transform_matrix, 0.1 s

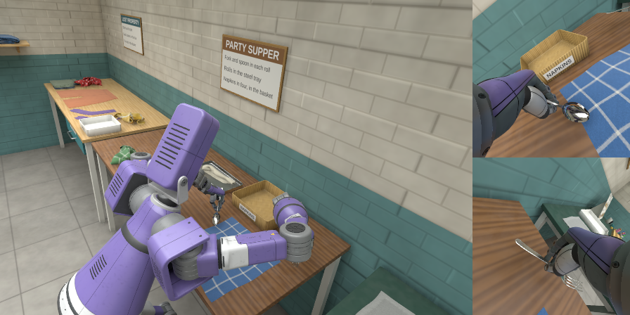R 598 -201 66, -4 -3 -100, 50 -87 0, 3, tips 16 38 124, 24 56 125, 6 55 126, -10 42 56. L 444 197 70, -1 -7 -100, -100 6 0, 0, tips 15 -42 123, 24 -50 125, 7 -51 124, -10 -44 55. Base. Camera -202 -715 937, 56 69 -46, 80 -60 7
right matrix: 0.864 0.501 -0.045 0.598 0.500 -0.865 -0.029 -0.201 -0.053 0.002 -0.999 0.066; gripper: 0.003; thumb: 0.016 0.038 0.124; index: 0.024 0.056 0.125; middle: 0.006 0.055 0.126; ring: -0.010 0.042 0.056
left matrix: -0.055 -0.998 -0.007 0.444 -0.996 0.055 -0.070 0.197 0.070 0.003 -0.998 0.070; gripper: 0.000; thumb: 0.015 -0.042 0.123; index: 0.024 -0.050 0.125; middle: 0.007 -0.051 0.124; ring: -0.010 -0.044 0.055
base: 0.000 0.000 0.000

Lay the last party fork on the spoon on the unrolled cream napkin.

right matrix: 0.781 0.624 -0.040 0.580 0.623 -0.782 -0.035 -0.193 -0.053 0.002 -0.999 0.067; gripper: 0.000; thumb: 0.017 0.053 0.119; index: 0.022 0.050 0.123; middle: 0.006 0.048 0.121; ring: -0.010 0.041 0.057
left matrix: -0.055 -0.998 -0.006 0.444 -0.996 0.055 -0.069 0.197 0.070 0.003 -0.998 0.071; thumb: 0.016 -0.046 0.121; index: 0.022 -0.045 0.123; middle: 0.006 -0.049 0.123
